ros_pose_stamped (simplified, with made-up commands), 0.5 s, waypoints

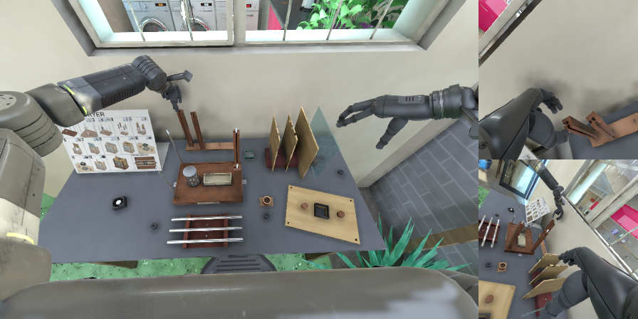R 386 -346 374, 12 17 -98, 56 80 21, 96, tips 15 -12 123, 21 106 124, 4 106 125, -13 107 122, -28 104 102. L 677 233 270, 5 1 -100, -99 -10 -5, 40, tips 14 -20 125, 23 -74 125, 6 -74 125, -10 -40 66, -22 -39 60. Base. Head -2 54. Camera 66 -4 713, 58 -2 -81, -3 -100 0
right_pose: {position: {x: 0.3859, y: -0.3462, z: 0.3743}, orientation: {x: 0.298, y: 0.949, z: 0.100, w: 0.033}}
right_gripper: {position: 0.0960}
right_thumb: {thumb_x: 0.0150, thumb_y: -0.0121, thumb_z: 0.1231}
right_index: {index_x: 0.0211, index_y: 0.1057, index_z: 0.1242}
right_middle: {middle_x: 0.0040, middle_y: 0.1063, middle_z: 0.1253}
right_ring: {ring_x: -0.0125, ring_y: 0.1067, ring_z: 0.1216}
right_little: {little_x: -0.0282, little_y: 0.1044, little_z: 0.1022}
left_pose: {position: {x: 0.6769, y: 0.2333, z: 0.2696}, orientation: {x: -0.740, y: 0.672, z: -0.015, w: 0.018}}
left_gripper: {position: 0.0398}
left_thumb: {thumb_x: 0.0145, thumb_y: -0.0196, thumb_z: 0.1249}
left_index: {index_x: 0.0233, index_y: -0.0743, index_z: 0.1254}
left_middle: {middle_x: 0.0061, middle_y: -0.0744, middle_z: 0.1252}
left_ring: {ring_x: -0.0101, ring_y: -0.0401, ring_z: 0.0664}
left_little: {little_x: -0.0215, little_y: -0.0387, little_z: 0.0595}
base: {forward: 0.0000, left: 0.0000, turn_left: 0.000}
head: {pan: -0.034, tilt: 0.941}

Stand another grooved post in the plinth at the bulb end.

right_pose: {position: {x: 0.3860, y: -0.3460, z: 0.3741}, orientation: {x: 0.298, y: 0.949, z: 0.100, w: 0.033}}
right_thumb: {thumb_x: 0.0149, thumb_y: -0.0120, thumb_z: 0.1231}
right_ring: {ring_x: -0.0126, ring_y: 0.1067, ring_z: 0.1216}
left_pose: {position: {x: 0.6762, y: 0.2327, z: 0.2202}, orientation: {x: -0.740, y: 0.672, z: -0.015, w: 0.017}}
left_gripper: {position: 0.0399}
left_thumb: {thumb_x: 0.0145, thumb_y: -0.0191, thumb_z: 0.1244}
left_index: {index_x: 0.0229, index_y: -0.0745, index_z: 0.1254}
left_middle: {middle_x: 0.0061, middle_y: -0.0745, middle_z: 0.1252}
left_ring: {ring_x: -0.0102, ring_y: -0.0403, ring_z: 0.0656}
left_little: {little_x: -0.0213, little_y: -0.0386, little_z: 0.0596}
base: {forward: -0.0002, left: 0.0002, turn_left: 0.000}
head: {pan: -0.035, tilt: 0.941}
